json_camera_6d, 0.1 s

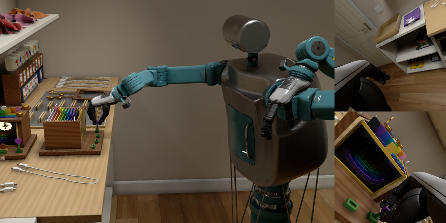R -279 38 1788, -24 84 48, -96 -26 -2, 5, tips 14 36 125, 24 54 127, 6 58 126. L 295 44 1188, 0 95 30, 73 -20 65, 96, tips 15 12 123, 21 -106 124, 4 -106 125. Base. Camera 638, 1 -96 -30
{"right": {"position": [-0.279, 0.038, 1.788], "rotation": [-0.113, 0.470, -0.875, -0.964, -0.264, -0.017], "gripper": 0.005, "thumb": [0.014, 0.036, 0.125], "index": [0.024, 0.054, 0.127], "middle": [0.006, 0.058, 0.126]}, "left": {"position": [0.295, 0.044, 1.188], "rotation": [-0.684, -0.220, 0.696, 0.730, -0.201, 0.653], "gripper": 0.096, "thumb": [0.015, 0.012, 0.123], "index": [0.021, -0.106, 0.124], "middle": [0.004, -0.106, 0.125]}, "base": [0.000, 0.000, 0.000]}

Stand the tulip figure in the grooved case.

{"right": {"position": [-0.279, 0.038, 1.788], "rotation": [-0.113, 0.470, -0.876, -0.964, -0.264, -0.017], "gripper": 0.016, "thumb": [0.015, 0.032, 0.124], "index": [0.024, 0.064, 0.126], "middle": [0.006, 0.061, 0.126]}, "left": {"position": [0.295, 0.044, 1.188], "rotation": [-0.684, -0.220, 0.696, 0.730, -0.201, 0.653], "gripper": 0.096, "thumb": [0.015, 0.012, 0.123], "index": [0.021, -0.106, 0.124], "middle": [0.004, -0.106, 0.125]}, "base": [0.000, 0.000, 0.000]}
